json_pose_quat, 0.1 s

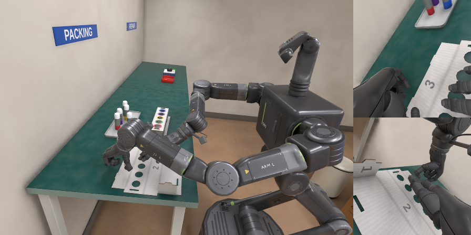R 537 87 825, 19 9 -98, 89 41 21, 29, tips 64 100 75, 25 141 100, 4 147 108, -17 136 106, -42 115 93. L 696 149 827, -12 7 -99, -85 51 14, 26, tips 16 -18 106, 16 -75 108, 6 -44 74, -10 -40 66, -22 -40 60. Base. Camera 514 705 1366, -2 -89 -46, -99 -3 10
{"right": {"position": [0.537, 0.087, 0.825], "rotation": [0.056, 0.534, 0.839, 0.088], "gripper": 0.029, "thumb": [0.064, 0.100, 0.075], "index": [0.025, 0.141, 0.100], "middle": [0.004, 0.147, 0.108], "ring": [-0.017, 0.136, 0.106], "little": [-0.042, 0.115, 0.093]}, "left": {"position": [0.696, 0.149, 0.827], "rotation": [0.034, 0.492, -0.868, -0.062], "gripper": 0.026, "thumb": [0.016, -0.018, 0.106], "index": [0.016, -0.075, 0.108], "middle": [0.006, -0.044, 0.074], "ring": [-0.010, -0.040, 0.066], "little": [-0.022, -0.040, 0.060]}, "base": [0.000, 0.000, 0.000]}

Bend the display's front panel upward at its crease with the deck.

{"right": {"thumb": [0.056, 0.104, 0.075], "index": [0.027, 0.144, 0.097], "middle": [0.004, 0.153, 0.101], "ring": [-0.017, 0.143, 0.100], "little": [-0.039, 0.121, 0.087]}, "left": {"index": [0.016, -0.076, 0.108], "little": [-0.021, -0.040, 0.059]}}
